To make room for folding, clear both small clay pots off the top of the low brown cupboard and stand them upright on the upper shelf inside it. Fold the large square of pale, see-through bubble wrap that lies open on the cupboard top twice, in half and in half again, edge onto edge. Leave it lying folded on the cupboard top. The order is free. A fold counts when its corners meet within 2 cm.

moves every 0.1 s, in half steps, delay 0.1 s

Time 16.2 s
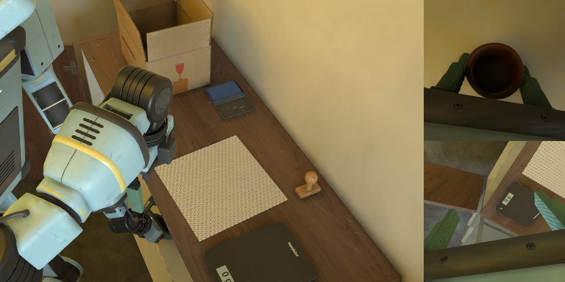C548 R478678386500600500535500594110e435639324 L476845471556574538556500417068e416736472

hold
hold
L503498499
L499496497
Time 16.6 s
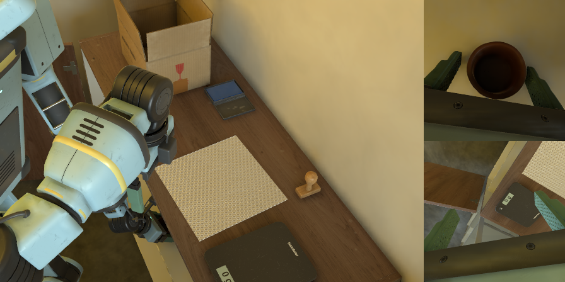C548 R478678386500600500535500593110e435639324 L475845471555575538556500417092e416736471

L489488494
L477476486
L463460477e452500556
L453446470e447496560
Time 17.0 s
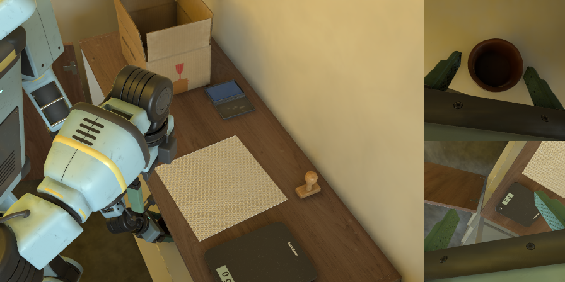C548 R478678386500600500535500594110e435639324 L473842470555575538556500417092e412736476

L442434485503504497500
L438422509506508494500
L437418526507514492500
L438416528508520490500
